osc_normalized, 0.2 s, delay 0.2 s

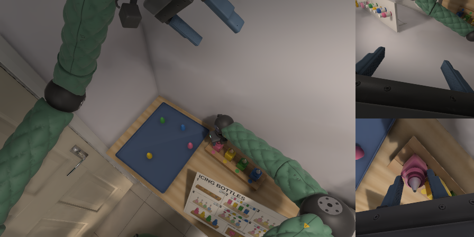R 802 -357 108, 0 0 -100, 49 -87 0, 46. L 659 -281 912, 0 -75 -67, 42 61 -68, 110. Base. Camera 335 -315 1169, 46 17 -87, 25 -97 -6

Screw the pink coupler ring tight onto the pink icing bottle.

[-0.002, 0.003, 0.001, -0.012, 0.000, 0.597, 0.16, 0.000, 0.000, 0.000, 0.000, 0.000, 0.000, -1.00, 0.000, 0.000, 0.000]
